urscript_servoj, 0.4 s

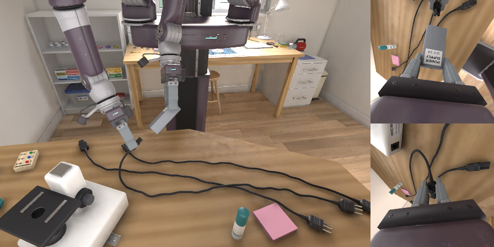R joints 20 57 30 100 120 36 102, 416 -197 82, 35 42 -84, -80 -33 -50, 21. L joints -58 16 68 82 90 -23 67, 328 -73 169, 46 1 -89, -86 -22 -45, 53. Torso joints 859. Camera 899 -55 496, -82 4 -57, 4 100 1
servoj([0.3440, 0.9923, 0.5223, 1.7492, 2.0863, 0.6238, 1.7865]) # right
rq_move(197) # right
servoj([-1.0146, 0.2719, 1.1802, 1.4231, 1.5780, -0.4097, 1.1729]) # left
rq_move(110) # left
set_torso([0.859])

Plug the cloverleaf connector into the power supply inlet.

servoj([0.3179, 0.9914, 0.5296, 1.7766, 2.1314, 0.6617, 1.8801]) # right
rq_move(255) # right
servoj([-1.0363, 0.2764, 1.1868, 1.4138, 1.5804, -0.4426, 1.1909]) # left
rq_move(137) # left
